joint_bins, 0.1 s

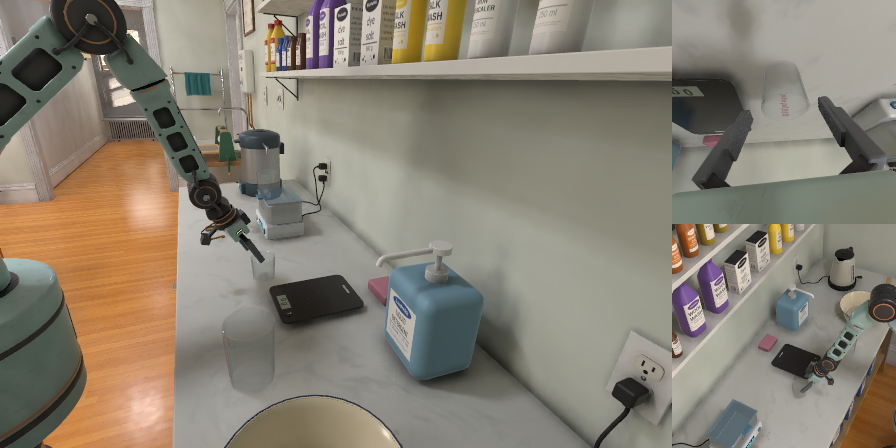R joints 33 40 4 120 14 -9 -15, 527 -284 93, 43 -25 -87, 50 87 0, 80. Torso joints 236. Camera -199 -826 544, 86 35 -38, 39 -92 3

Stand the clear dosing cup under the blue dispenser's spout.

128 135 128 123 127 127 128 255 128
